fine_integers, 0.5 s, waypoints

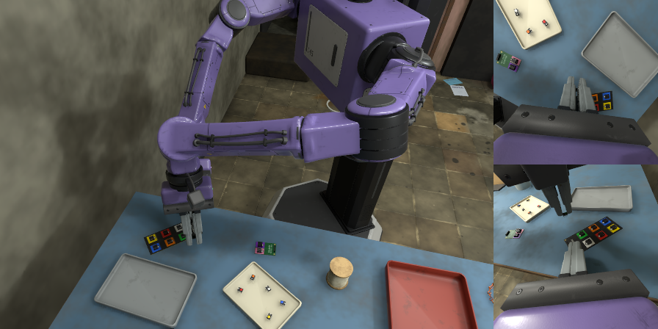R 570 262 19, 24 84 -48, 96 -27 0, 0. L 582 352 54, 5 34 -94, 99 -16 0, 9. Camera 626 795 675, -24 -68 -69, -94 33 1
57031,26240,1924,-18106,-13789,-10759,0,58167,35151,5353,-21962,-18769,-3838,885

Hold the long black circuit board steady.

57017,26262,1534,-18164,-13828,-10674,0,59767,31473,3897,-18713,-21695,-3319,0
